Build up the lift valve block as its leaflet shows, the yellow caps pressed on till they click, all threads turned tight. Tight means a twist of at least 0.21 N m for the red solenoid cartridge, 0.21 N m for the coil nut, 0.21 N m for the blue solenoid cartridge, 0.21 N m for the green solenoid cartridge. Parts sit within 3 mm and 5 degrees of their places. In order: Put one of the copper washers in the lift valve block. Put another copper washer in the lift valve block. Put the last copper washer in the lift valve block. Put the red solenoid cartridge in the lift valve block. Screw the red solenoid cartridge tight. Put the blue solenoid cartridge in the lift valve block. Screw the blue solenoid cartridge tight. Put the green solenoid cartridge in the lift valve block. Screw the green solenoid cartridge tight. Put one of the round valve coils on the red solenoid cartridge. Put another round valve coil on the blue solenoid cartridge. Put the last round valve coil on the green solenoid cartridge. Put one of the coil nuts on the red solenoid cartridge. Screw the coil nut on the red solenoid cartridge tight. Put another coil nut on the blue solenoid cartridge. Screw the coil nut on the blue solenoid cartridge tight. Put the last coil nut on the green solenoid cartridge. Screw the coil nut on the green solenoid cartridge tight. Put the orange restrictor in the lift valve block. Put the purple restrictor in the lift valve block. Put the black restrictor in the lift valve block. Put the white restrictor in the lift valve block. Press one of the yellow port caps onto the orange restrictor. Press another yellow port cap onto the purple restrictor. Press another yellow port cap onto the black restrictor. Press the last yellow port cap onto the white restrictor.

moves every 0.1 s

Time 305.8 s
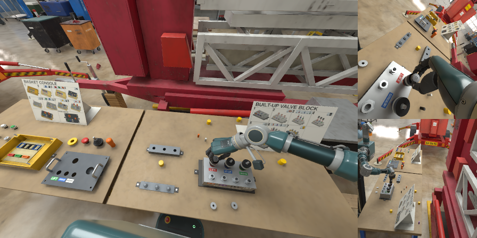C549 R545636307500600499402500518019t514529624i524563626m505563625r490542556l478542551e621559253

R498499499501539500500
R498499499501531501500t502511497i499494498m501496498r500501500
R498499499501506501500t501504499i500498499m500499499r500501500
R498499499500481500500t500499500i500501500m500501500r500499500
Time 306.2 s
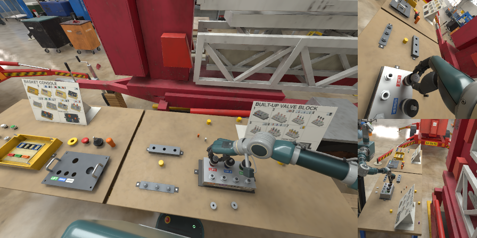C548 R546636307500600500409500541021t515529624i525564626m505564625r490543556l478542551e624558247

R497499499500468500500i500501500r500499500e495507514
R497499498500459500500t499498500i499501500m500502500
R498500498500451500500t499498500i500502500m500502500
R498499499501447500500t499497500i500504500m500504500
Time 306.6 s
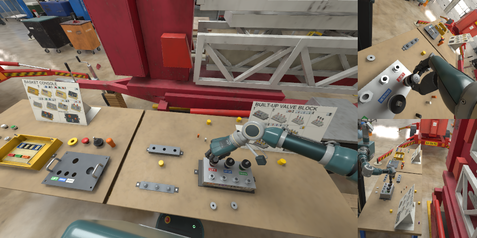C549 R545636306500600500402500479026t515525625i524566626m505566625r490542556l478542551e620562256

R498499500500446499500t500497500m500503500
R499499499500446499500t500499500i500503500r500499502l500499501
R499500499500446499500r500499506l501498505e474502541
R499500499500446498500r500499505l500499504
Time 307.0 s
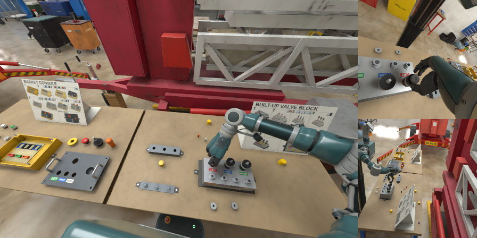C549 R545635306499600500447499415031t514524625i524570626m505568625r490541560l478540554e610564273

R500499499501445498500l501498504e471494537
R500500499501445498500i499499500m501501501r500500502l501498503e472489533
R500500500501446498500t501503500i499496500m501499501r500500505l501499504
R500500500500446498500t501506500i500493499m501495500e475492524
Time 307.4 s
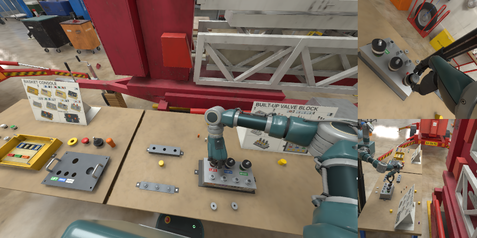C549 R545636306499600500524500403028t515526625i523567626m506568626r490540565l479539558e599561286

R500499499500449498500i500493500m500494500
R500499500501482499500t500501500i500494500m500494500
R499500499501524499500i500500499m500497500
R500500499500548500500t500507498i499496498m500498498r500500499e516507485
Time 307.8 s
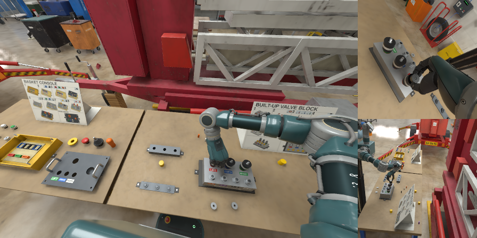C549 R546636306500600500529500404023t515526625i524564625m507563626r490541566l479539559e597561289

R499500500500554500500t501513497i499495498m500496498r500500497l500501498
R499500500500554500500t502518495i499493498m499495497l501500497e525504474
R499500499500554500500t503516496i499493498r500500497l501500497
R499499499500554501500t504515496i499492498r500500497l501501498e528502465
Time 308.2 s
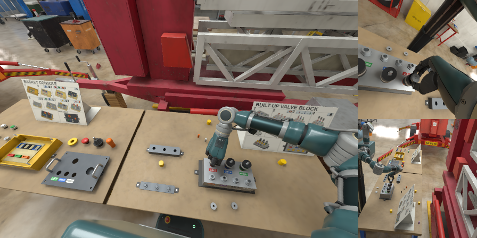C549 R545636306501600500451500413019t514529624i524563625m506562624r490540563l479539556e606563278

R499499498500554501500r500500497l500500498
R499500498500554501500r500500497l500500498
R499500498500554500500e525496456
R499500498500554500500r500501497l500501498
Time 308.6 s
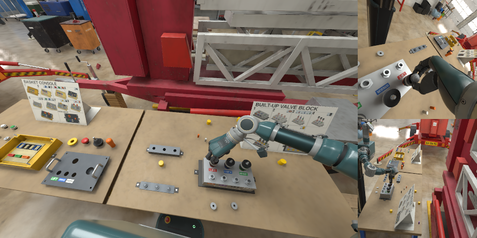C549 R545636306501600499403500474019t514529624i524563625m506562624r490540559l479540554e617562261

R499500498501554501500
R499500498501548501500e513491466
R498499498500540501500t505515496i498492498r500501498l500501498
R498500499500535500500t505513497i498492498m500495499r500501499
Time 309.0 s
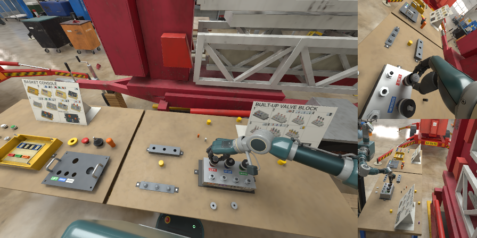C549 R546636307500600499408500540019t514529624i524564626m506562624r490542557l478541551e623559248

R497499498501515500500t502506499i499496499m500498500l501500500
R497499498501487500500t499500500i501500500m500501500r500499501l500499501
R498500498500469499500t499499500i501501500e496508512
R498500498500460499500t499499500i500501500m500502500l500500501
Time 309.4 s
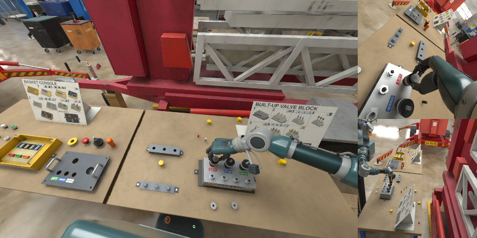C549 R546636306500600499402501520022t514527625i525565626m505564625r490541558l478540552e623560249

R498500498500452500500t499498500i500502500m500503500
R498499499500447500500t500497500i500503500m500503500
R498499499500446500500t500497499m500503499
R498500499500446499500i500502500m500501500
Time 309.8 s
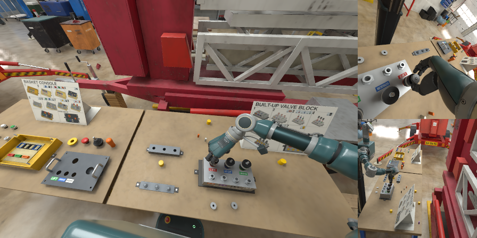C549 R545635306499600500416499446029t513524624i525568626m505568624r490541558l478541553e616564263

R498500499501446499500t501499500i499502500m500501500r500500503l500500502
R499500499501446499500m501501501l500500503e473499539
R500500499500446499500t501501500l500499503e472491538
R500500500500446498500t501501500r500500502
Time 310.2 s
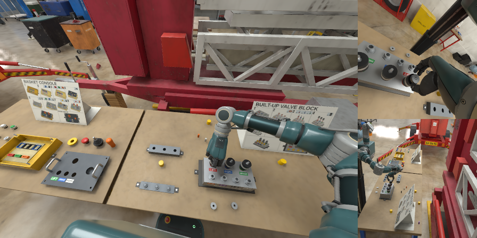C549 R545635306499600499480499402030t514524624i524570626m506569625r490541561l478540556e605564279

R500500500501445498500i500498500m500499500r500499506l501499504e473493529
R500500500501445498500t501504500i500493500m500495500
R500499500501446498500t500504500m500495500e479489520
R499500500501460498500t500504500i500493499m500495500l500500501e483485516
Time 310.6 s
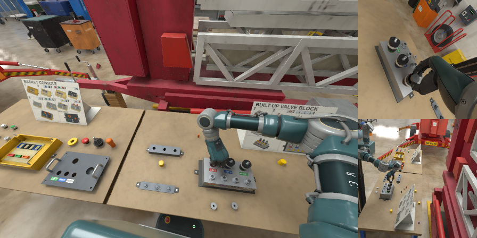C549 R546636306500600499555500417023t515527624i524565626m506564625r490540566l479539559e595561289

R499500500501481499500t500499500i500498499m500495500
Rt500501500i499496499m500499500
Rt500507498i499494498m500497498r500500498l500500499
Rt501513497i499492498m500495497r500500497l501500497
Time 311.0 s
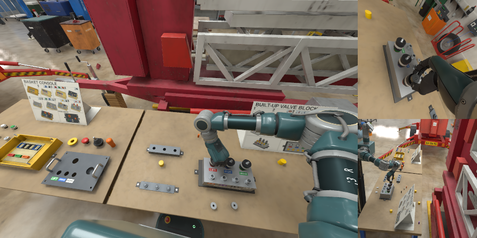C549 R546636306500600500563500422021t515527624i524563625m506563625r490540565l479539559e593558292

R499500500500514500500t501513497
R499499499500536500500t501513496m500494497r500500497l501501497
R499499499500550500500t502513497i498492498r500500497e518507484
R499500499500554500500m500493498r500500497l500500498
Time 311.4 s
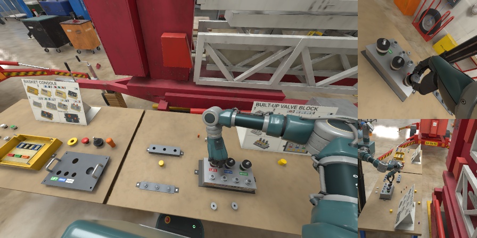C549 R546636306500600500513500401019t514529624i525563626m506563625r491540562l479540555e598560287

R498499499500554501500t503513497r500500497l500500498e525503475
R498499499500554501500
R499500499500554501500r500501497l500501498
R499499499500554501500e529503460
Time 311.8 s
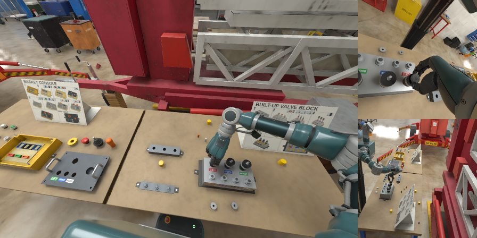C549 R545636306500600499438500422019t513529624i525562626m507563625r491540558l479541553e609562275

R498499499500554500500
R498500499500554500500t506513497m499493497r499501499l500501498e525497457
R499500499500488500500
Rt509513497r499501499
